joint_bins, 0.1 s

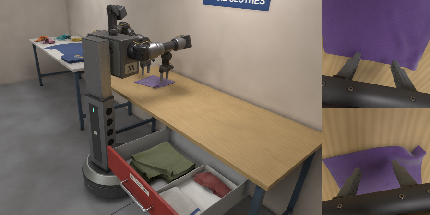R joints 98 21 -112 104 -67 3 82, 503 -142 242, 0 6 -100, -100 0 0, 67. L joints 101 10 -116 99 -62 7 89, 501 73 243, 0 -5 -100, -100 -1 0, 66. Torso joints 744. Base. Camera -1178 -1366 968, 72 53 -44, 61 -79 4

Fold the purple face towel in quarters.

123 124 125 121 128 125 125 156 124 125 125 122 128 126 125 154 128 128 128 128
